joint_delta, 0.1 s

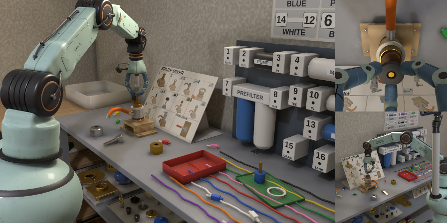R joints -30 45 60 -4 67 -24, 547 319 184, 1 1 -100, 58 82 1, 28, tips 0 -22 146, 20 11 146, -18 10 146. Torso joints 270. Base. Camera -345 -907 547, 63 72 -29, 75 -66 -1

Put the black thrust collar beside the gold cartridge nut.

R502471528501501492485t500508497i490494495m511494495
